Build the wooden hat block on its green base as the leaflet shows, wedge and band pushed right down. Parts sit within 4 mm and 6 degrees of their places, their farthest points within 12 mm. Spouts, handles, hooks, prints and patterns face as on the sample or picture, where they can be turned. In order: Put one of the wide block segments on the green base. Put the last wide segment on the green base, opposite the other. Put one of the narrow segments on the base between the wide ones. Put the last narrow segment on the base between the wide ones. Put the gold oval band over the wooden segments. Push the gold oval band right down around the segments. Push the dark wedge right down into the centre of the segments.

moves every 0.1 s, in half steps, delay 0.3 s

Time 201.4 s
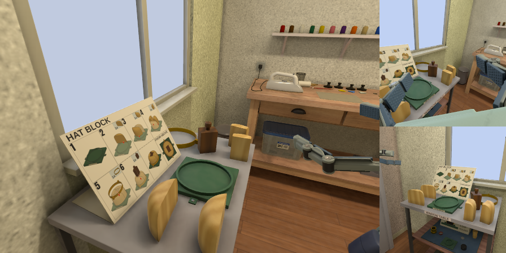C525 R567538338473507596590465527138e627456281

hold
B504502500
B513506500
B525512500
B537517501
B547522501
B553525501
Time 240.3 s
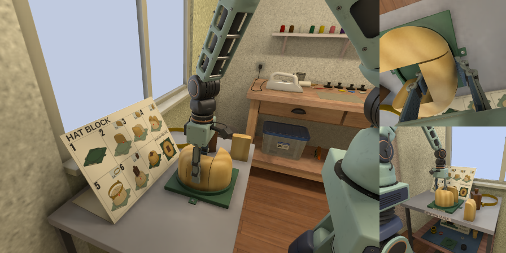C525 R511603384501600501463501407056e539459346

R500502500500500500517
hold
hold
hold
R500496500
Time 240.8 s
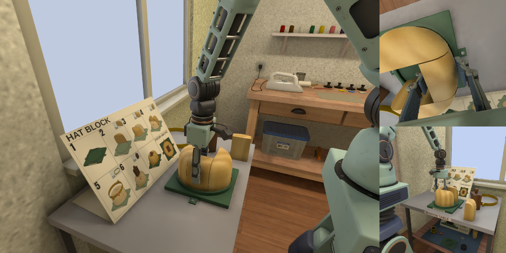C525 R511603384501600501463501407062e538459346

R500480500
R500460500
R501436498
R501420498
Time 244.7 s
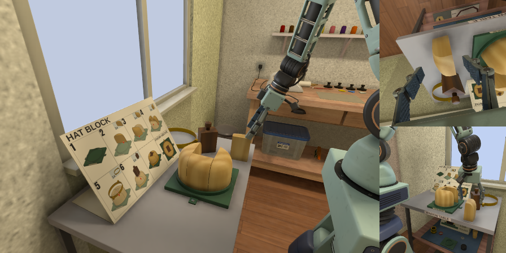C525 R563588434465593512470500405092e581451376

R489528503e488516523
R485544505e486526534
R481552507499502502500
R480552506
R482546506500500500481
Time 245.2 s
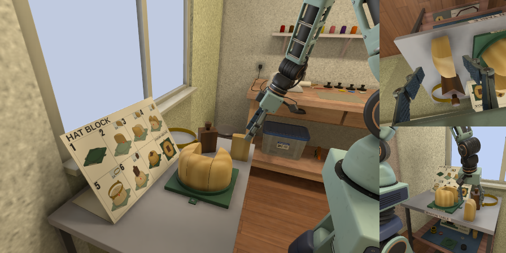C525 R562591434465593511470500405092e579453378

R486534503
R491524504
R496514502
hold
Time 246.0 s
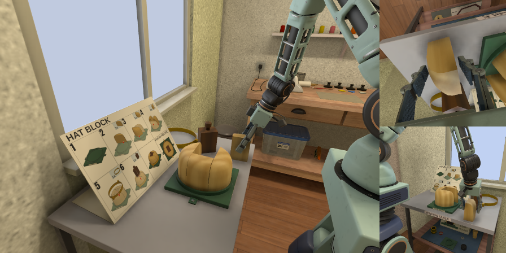C525 R557606435465593511469500405073e577462389

hold
hold
hold
hold
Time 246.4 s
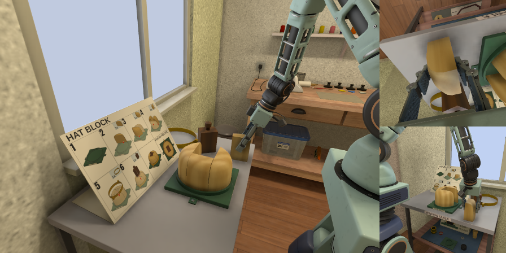C525 R557606435465593511469500405057e577462389

hold
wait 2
R498484499
R498462499
R495434497500502500500
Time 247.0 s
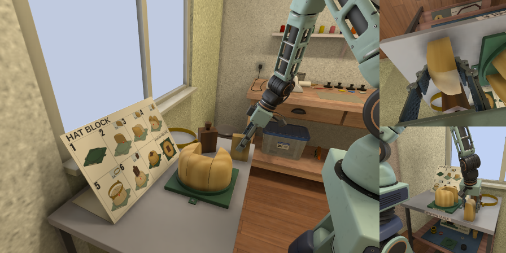C525 R557606436465593511469500405056e577462389

R491414492
R481404486500502500500
R472406478500502500500
R458412469499502502500
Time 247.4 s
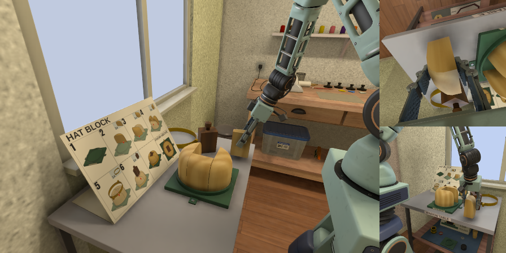C525 R556596435465593511468500405056e577454379

R448420463499502502500
R439434455500502500500
R431444448500502500500
R426452445499502502500
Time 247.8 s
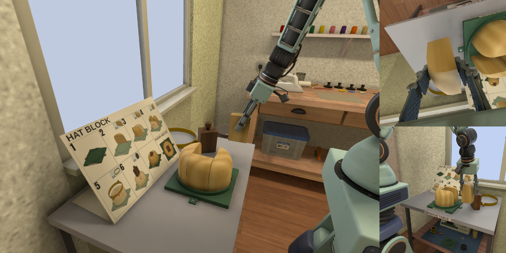C525 R549576430465593512467500406056e578444361

R426458442499504502500
R426468442
R430480447
R447500460
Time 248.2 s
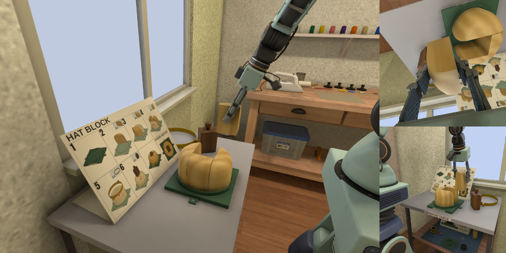C525 R534565418465593513465500406056e581440347

R468514475499502502500
R487512490
hold
hold
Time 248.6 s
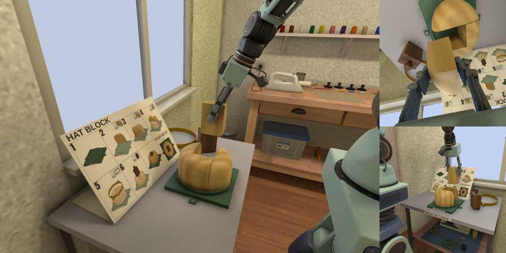C525 R521563408466593513464500407056e581439344

hold
hold
R500516500
R502534501
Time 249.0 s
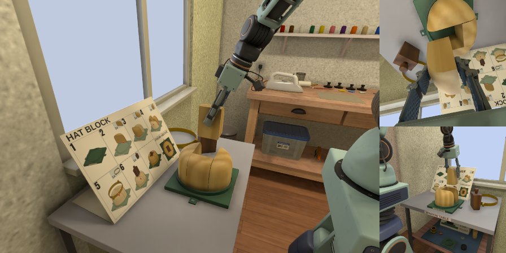C525 R520564407465593513463500407056e580439344

R502544501
R503540499
R503534499501500498500
R501528498
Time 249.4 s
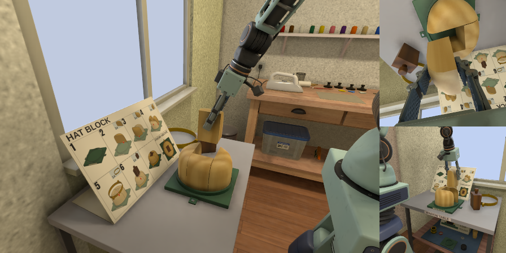C525 R520570407465593513463499407056e577441347

R500534500
R499544502e477516533
R502552501e478520543
R502552501502500501500e485522550
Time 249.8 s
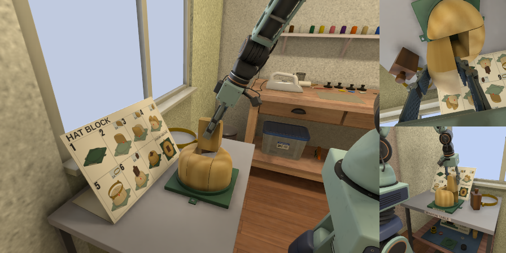C525 R520578407466593514463500407056e573443352

R502552501e492524554
R502554501
R501552498
R501548498e494530551
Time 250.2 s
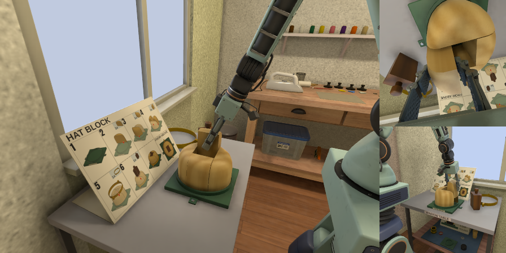C525 R520590408465593514463500407056e569448363

R503538499e483524532
R502526501e477518514
R502512501e485508502
Re494502499
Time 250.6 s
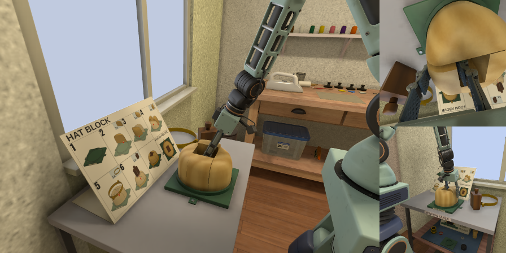C525 R520599408465593514463500407056e568452372

hold
hold
R500504500500500500517
hold
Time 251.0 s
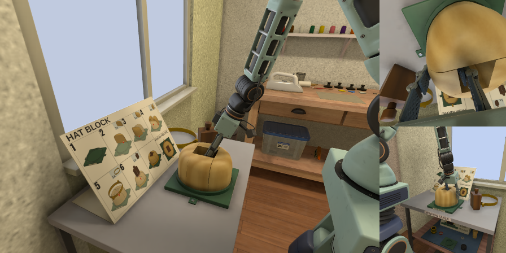C525 R520601408465593514464500407056e565454374

hold
R500500500
hold
hold
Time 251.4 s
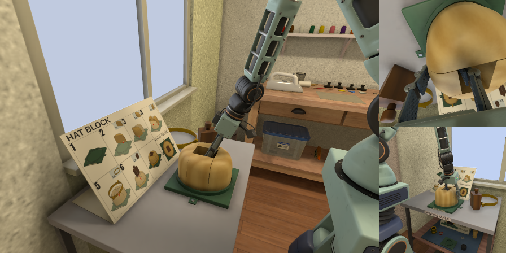C525 R520602408465593514463500407067e565455374

R501496498
R507482497
R513466494
R519450493e548468469
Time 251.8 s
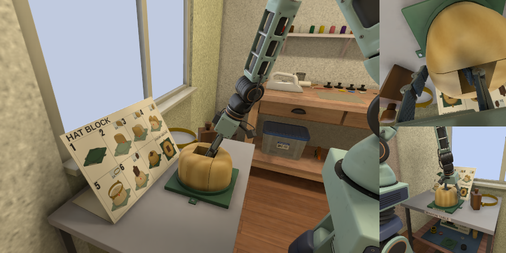C525 R521602408465593514464500407073e565455374

R521444492e530464444
R521444489e518466433
R518452490498500499500e514472440
R516464493e510480457
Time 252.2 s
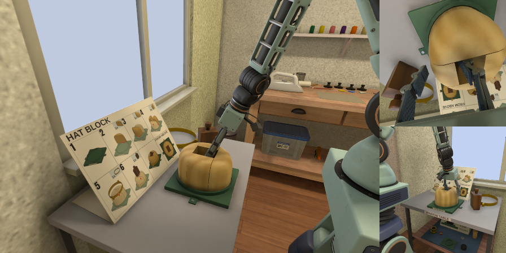C525 R524592406465592514463500407073e573448367

R508482498
R503496499
hold
hold
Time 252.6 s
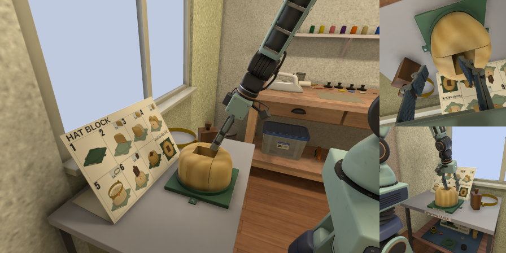C525 R527584405465593514463500407073e576443357

hold
R498480503499500497460
R494460513498500496460
R485450535496500491460
R480456566493500484464
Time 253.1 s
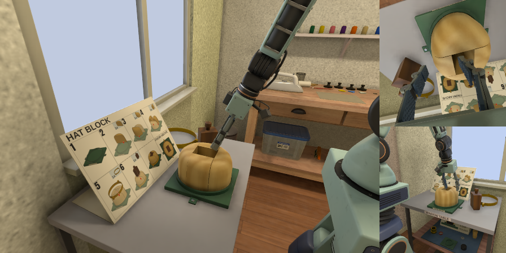C525 R528584405465593513463500407073e576443355

R475476588493500481500
R473496601492500479500
R470506601493500481500
R467508602493500481500
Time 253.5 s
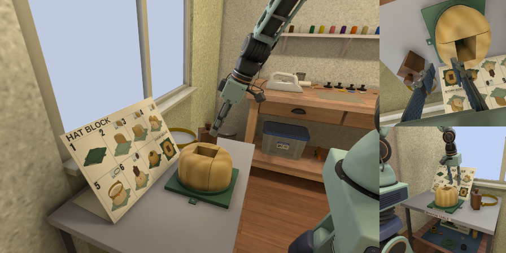C525 R524574415473596510464500407027e569445355

R470506601494500482500
R468506605494498482500
R467508602494498482500
R469518599494500482500
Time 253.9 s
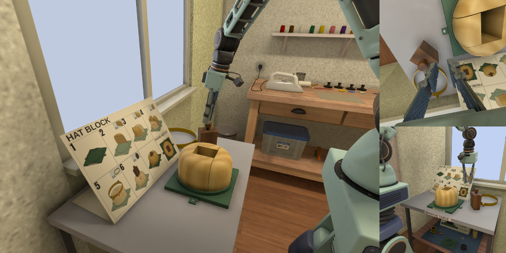C525 R519574434487599504464499407025e556454365

R474544580494500482500
R485566559495500485500
R493566531499500490500
R496550510
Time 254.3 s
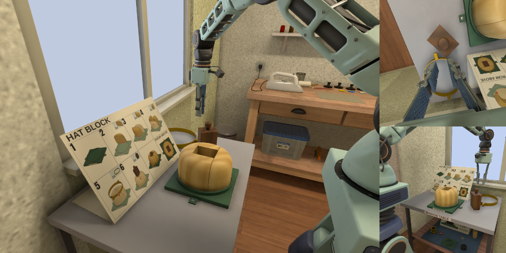C525 R512577456502600498464499407025e544475382

R497526501502498501500
hold
hold
hold
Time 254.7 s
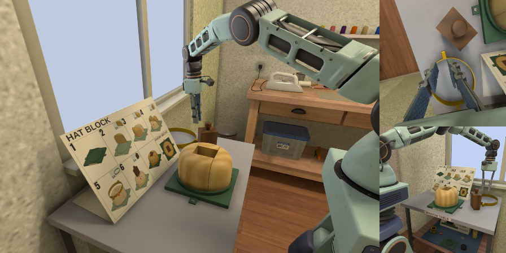C525 R510590464511599496464500407025e539493392

R501514498
R505534496500502500500
R506552494e489518498
R507560493
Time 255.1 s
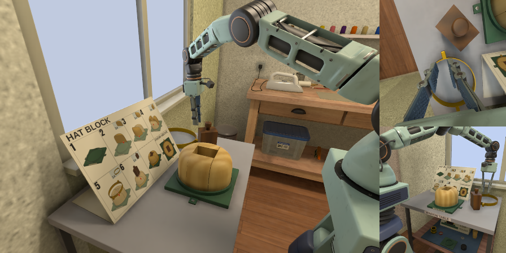C525 R510591464510599496465500406025e539494392

R509564494
R508564495502500501500
R507552497
R504540498
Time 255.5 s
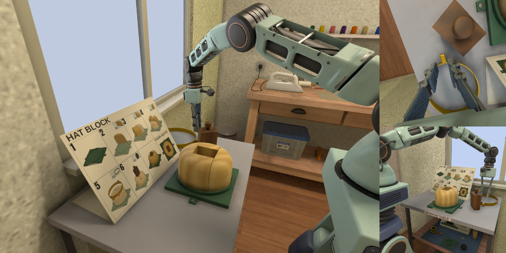C525 R511603463510599496464500407025e538499393

R503532499
R503528499
R503516499
hold
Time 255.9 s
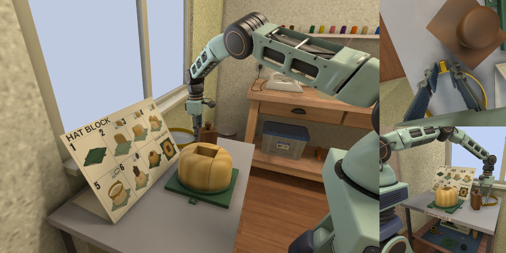C525 R513613462510599496464500407025e537502394

hold
R500498500500500500475
hold
hold
hold
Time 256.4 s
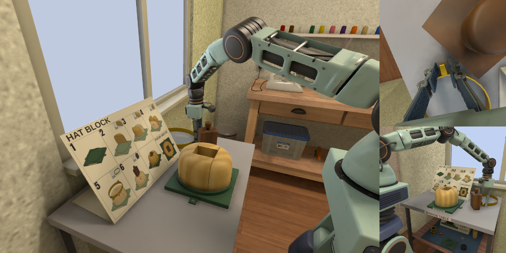C525 R513616462510599496464500407025e537504394

hold
hold
hold
hold
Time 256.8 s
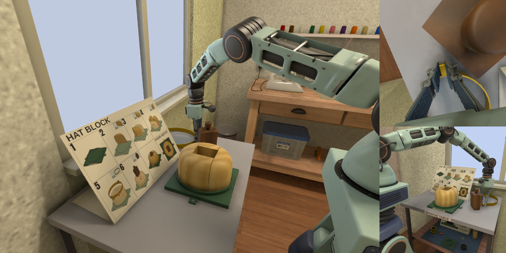C525 R513616462510599496464500407014e537504394

hold
hold
R505484503
R512468507
R525452516
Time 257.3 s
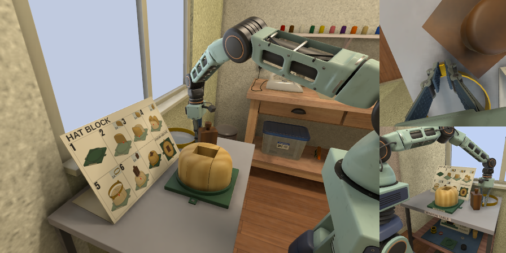C525 R513616462510599496464500407013e537504394

R538444519
R536438518
R531434510
R520432498
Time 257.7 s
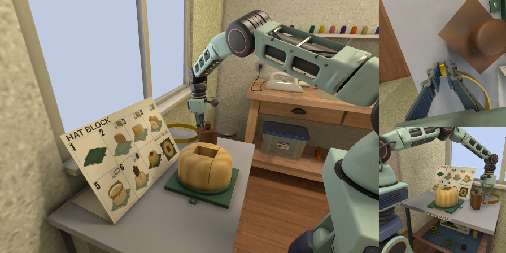C525 R518607465510599496464500407013e540498395

R511426490
R503416480e503448469
R499410471
R505414451500502500500
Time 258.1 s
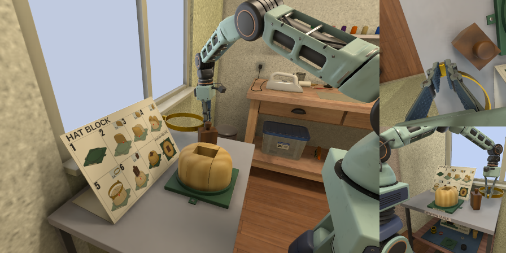C525 R523594466510599496464500407013e543490393

R512428435
R524450420
R533472410
R539494407
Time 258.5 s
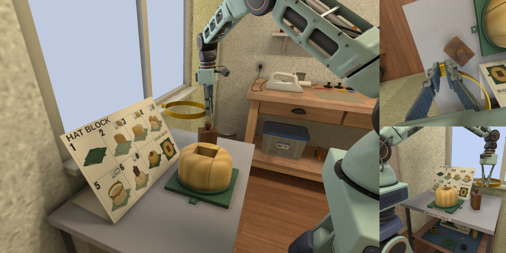C525 R524576457510599497463501407013e544476384

R540504405
R537512403
R534514404
R529514400
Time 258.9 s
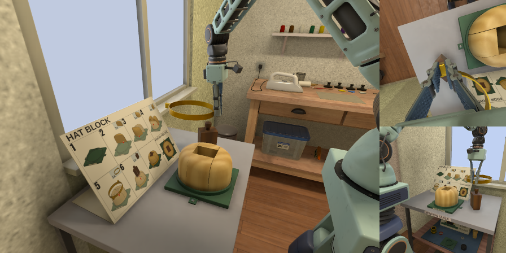C525 R532571435510599497463501407013e552457366

R525514400
R520516399
R515518401
R510518400
